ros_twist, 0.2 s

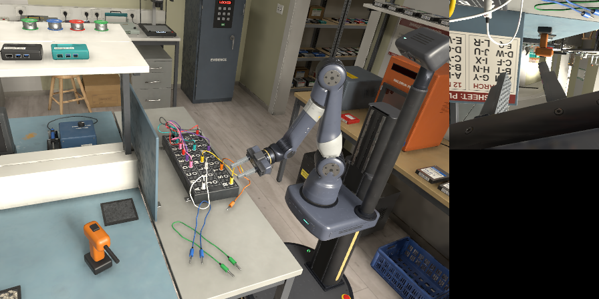R 425 -90 168, 95 4 -30, -15 92 -36, 40. Base. Camera 997 852 924, -40 -75 -52, -91 41 12

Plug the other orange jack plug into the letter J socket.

twist: {linear: {x: -0.058, y: 0.009, z: -0.102}, angular: {x: 0.54, y: 0.30, z: -0.33}}
gripper: {position: 0.040}
cmd_vel: {linear: {x: 0.000, y: 0.000}, angular: {z: 0.00}}
